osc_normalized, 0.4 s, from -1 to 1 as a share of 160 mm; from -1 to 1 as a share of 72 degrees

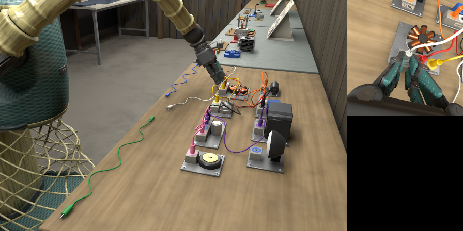R 840 168 50, 56 -15 -82, -22 -97 2, 12. Base. Camera 755 -1140 501, -8 89 -44, 100 10 0

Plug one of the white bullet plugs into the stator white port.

[0.002, -0.001, -0.052, 0.000, 0.000, 0.000, 1.00, 0.000, 0.000, 0.000]
